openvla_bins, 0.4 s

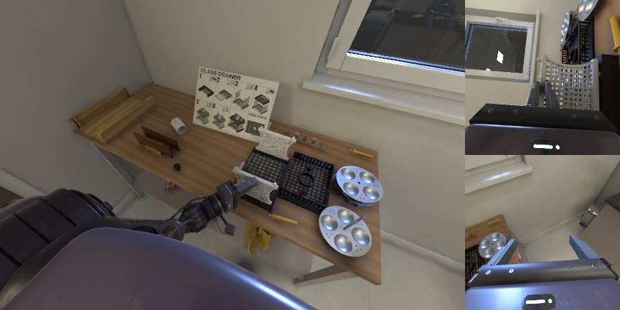R 606 179 252, 61 4 79, 62 60 -51, 110. L 68 91 571, 84 -42 34, 0 63 77, 11. Base. Head 27 50. Camera 667, 0 -64 -77

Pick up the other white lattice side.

128 129 127 128 128 128 255 128 137 138 129 129 127 0 128 128 128 128 128
